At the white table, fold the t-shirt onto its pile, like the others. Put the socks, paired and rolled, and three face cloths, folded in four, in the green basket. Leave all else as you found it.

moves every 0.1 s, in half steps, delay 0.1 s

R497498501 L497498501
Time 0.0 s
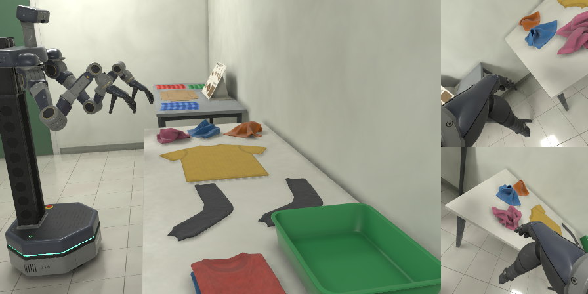C518 R373605720500600500599500514096t515488623i521606624m504606625r487607622l472604602e307601669 L380612806500600500401500486096t515512623i521394624m504394625r487393622l472396602e303617816

R497494501 L497494501
R499484502e502486501 L499484502e500486500
R498470503e502470501 L499470502e499470502
R496458502e502460501 L496458502e500460500
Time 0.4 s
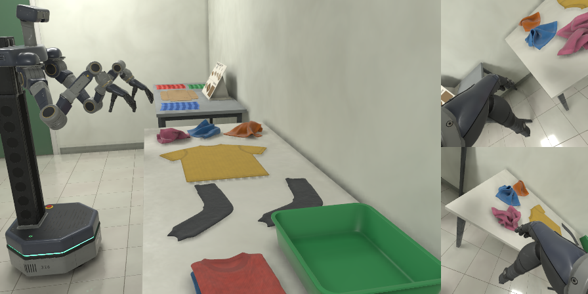C518 R373602720500600500599500513096t515488623i521606624m504606625r487607622l472604602e308600669 L380609806500600500401500486096t515512623i521394624m504394625r487393622l472396602e304615816

R496448502e506454502 L496450502e504456500
R499448502e506454502 L499450502e506454499
R499456502e502458501 L499456502e502458501
R497458501e500458500 L497458501e500458500
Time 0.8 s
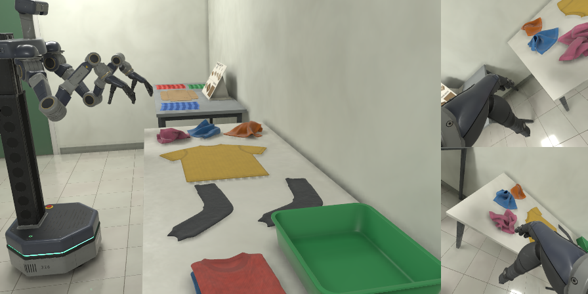C518 R373591720500600500599500513096t515488623i521606624m504606625r487607622l472604602e308590669 L380598806500600500401500486096t515512623i521394624m504394625r487393622l472396602e304606816

R496458502e500458500 L496458502e500458500
R496456502e502458501 L496458502e500458500
R497456501e502458501 L496458502e502458501
R499458502e502460501 L499458502e502460501
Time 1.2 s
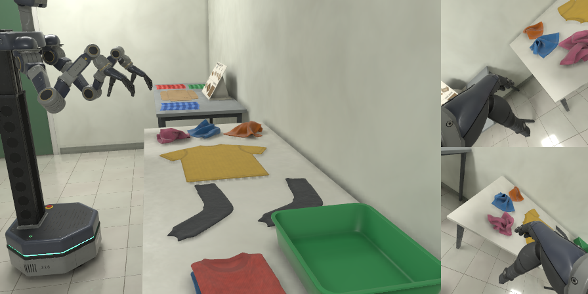C518 R373582720500600500599500513096t515488623i521606624m504606625r487607622l472604602e308580669 L380589806500600500401500486096t515512623i521394624m504394625r487393622l472396602e304596816

R499464502e500462500 L499462502e500462500
R497464501e500462500 L497464501e500462500
R497466501e497466501 L497468501e497464501
R496476502e495474504 L496478502e493472500
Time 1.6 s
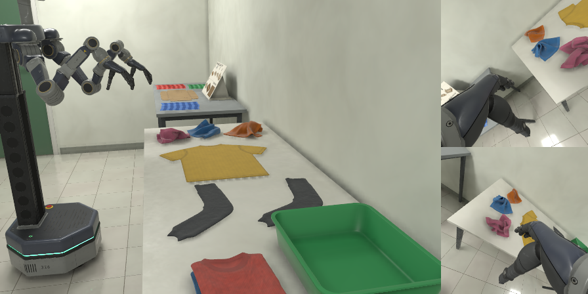C518 R373574720500600500599500513096t515488623i521606624m504606625r487607622l472604602e308572669 L380581805500600500401500486096t515512623i521394624m504394625r487393622l472396602e304588816

L498490503
hold
hold
L497498501
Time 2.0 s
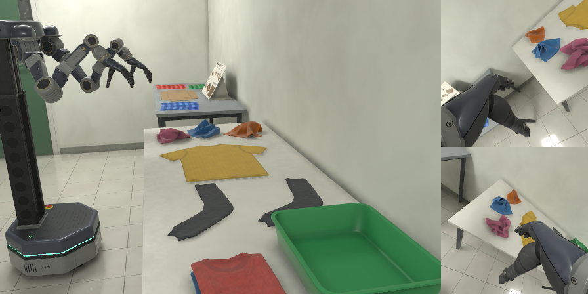C518 R373572720500600500599500514096t515488623i521606624m504606625r487607622l472604602e307569669 L380579806500600500401500486096t515512623i521394624m504394625r487393622l472396602e303584816

hold
hold
B502497500
B505492500
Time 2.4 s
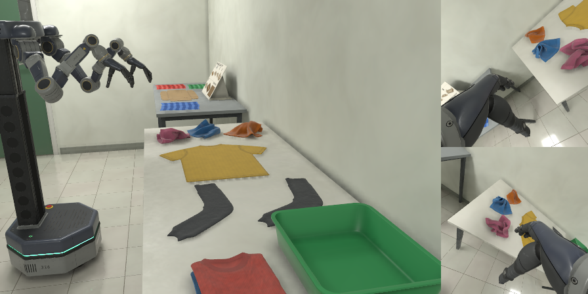C518 R373572720500600500599500513096t515488623i521606624m504606625r487607622l472604602e307569669 L380579806500600500401500486096t515512623i521394624m504394625r487393622l472396602e303584816

B508486501
B511481501
B514476501
B517472501
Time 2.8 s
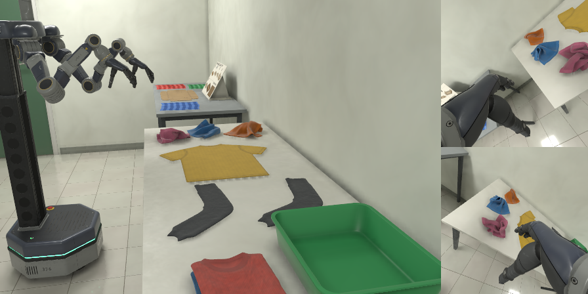C518 R378572714500600500599500514096t515488623i521606624m504606625r487607622l472604602e312569664 L385579800500600500401500486096t515512623i521394624m504394625r487393622l472396602e307584811

L498498499 B519468501
B522463501
B524459501
B526456501
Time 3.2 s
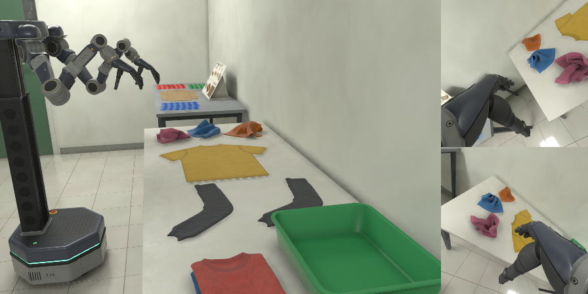C518 R389572701500600500599500514096t515488623i521606624m504606625r487607622l472604602e322569651 L396579787500600500401500486096t515512623i521394624m504394625r487393622l472396602e317584798

B528453502
B531449502
B532446502
B533444502
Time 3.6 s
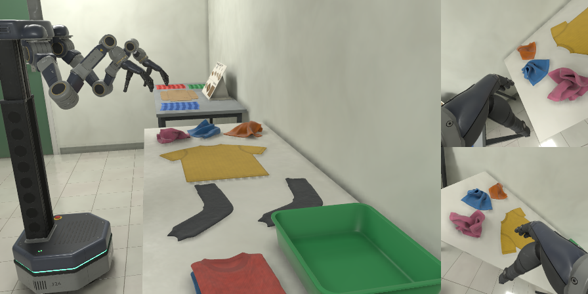C518 R406572682500600500599500515096t515488623i521606624m504606625r487607622l472604602e338569632 L412579768500600500401500485096t515512623i521394624m504394625r487393622l472396602e333584779

B534442502
B536441502
B536440502
B537439502
